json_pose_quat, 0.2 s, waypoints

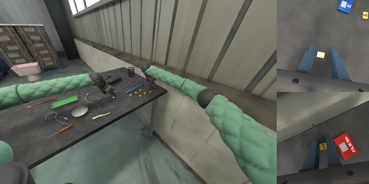R 970 78 15, 30 -37 -88, -77 -64 0, 15. L 691 378 33, 44 -21 -87, -41 -91 1, 29. Camera 148 28 484, 79 20 -57, 25 -97 0
{"right": {"position": [0.970, 0.078, 0.015], "rotation": [0.105, 0.878, -0.412, 0.221], "gripper": 0.015}, "left": {"position": [0.691, 0.378, 0.033], "rotation": [0.056, 0.946, -0.204, 0.247], "gripper": 0.029}}

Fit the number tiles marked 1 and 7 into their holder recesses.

{"right": {"position": [0.970, 0.078, 0.019], "rotation": [0.104, 0.878, -0.412, 0.221], "gripper": 0.008}, "left": {"position": [0.691, 0.379, 0.032], "gripper": 0.030}}
